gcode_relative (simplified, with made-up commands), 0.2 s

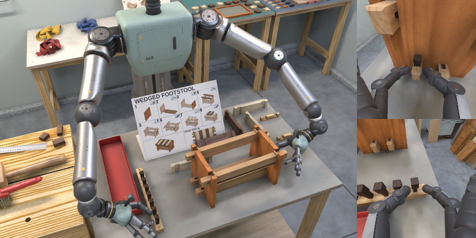R 670 -234 931, 13 83 -54, 99 -11 7, 22, tips 0 -21 145, 23 99 133, 0 19 146, -23 103 129. L 579 380 922, 17 -91 -38, -99 -15 -8, 23, tips 0 21 145, 23 -102 129, 0 -20 146, -23 -102 129. Base. Camera 1364 -324 1995, -72 23 -65, 33 94 -3

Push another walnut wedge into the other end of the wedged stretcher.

T1 G91 G1 X0.5 Y6.3 Z-5.8 A1.0 B0.3 C0.0 S22.2
T2 G91 G1 X0.0 Y0.0 Z0.0 A0.0 B0.0 C0.0 S22.5
